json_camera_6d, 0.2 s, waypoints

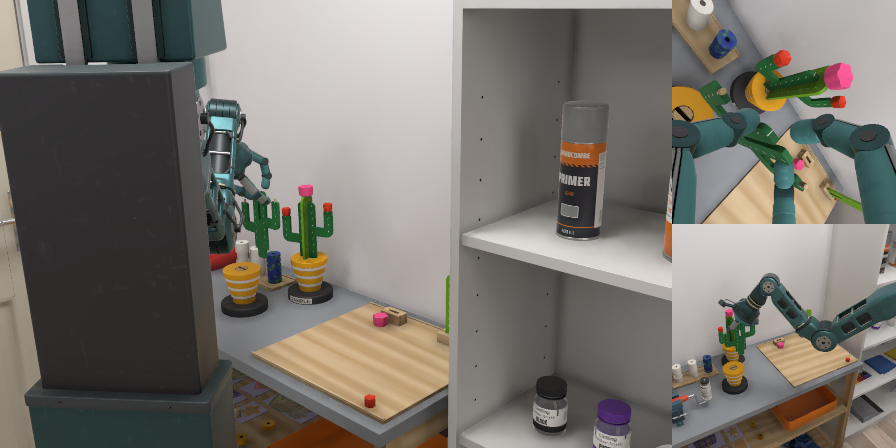R -166 -73 1719, 51 54 67, 85 -23 -47, 36, tips 0 -31 152, 13 7 147, -28 16 152. Base. Camera 724, -3 -95 -30
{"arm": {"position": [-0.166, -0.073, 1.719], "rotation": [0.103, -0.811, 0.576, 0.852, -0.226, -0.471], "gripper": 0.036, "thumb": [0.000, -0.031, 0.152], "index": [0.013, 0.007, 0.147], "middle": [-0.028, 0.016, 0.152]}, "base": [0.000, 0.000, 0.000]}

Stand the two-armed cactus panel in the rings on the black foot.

{"arm": {"position": [-0.209, -0.067, 1.736], "rotation": [0.101, -0.812, 0.575, 0.854, -0.225, -0.469], "gripper": 0.021, "thumb": [0.000, -0.018, 0.148], "index": [0.013, 0.008, 0.147], "middle": [-0.011, 0.007, 0.145]}, "base": [0.000, 0.000, 0.000]}
